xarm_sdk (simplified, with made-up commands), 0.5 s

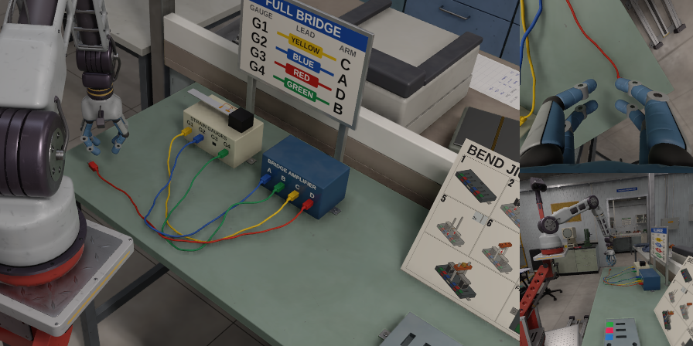R 624 229 83, 1 0 -100, -57 82 0, 26, tips 18 -21 147, 18 21 147, -18 21 146, -18 -22 146. Base. Camera -463 -612 1141, 71 28 -64, 42 -91 6
arm.set_servo_cartesian([624.0, 228.8, 83.0, -179.8, 0.4, -145.3])
arm.set_gripper_position(173)
arm.move_thumb(18.0, -21.0, 146.8)
arm.move_index(18.4, 20.7, 146.9)
arm.move_middle(-18.4, 21.0, 146.4)
arm.move_ring(-18.4, -21.6, 146.4)
base.move(0.0, 0.0, 0.0)

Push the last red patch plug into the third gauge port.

arm.set_servo_cartesian([597.5, 250.0, 52.1, -180.1, 0.1, -136.0])
arm.set_gripper_position(175)
arm.move_thumb(18.0, -21.1, 146.8)
arm.move_index(18.4, 20.5, 147.0)
arm.move_middle(-18.4, 21.7, 146.2)
arm.move_ring(-18.4, -21.3, 146.3)
base.move(0.1, 0.0, 0.0)
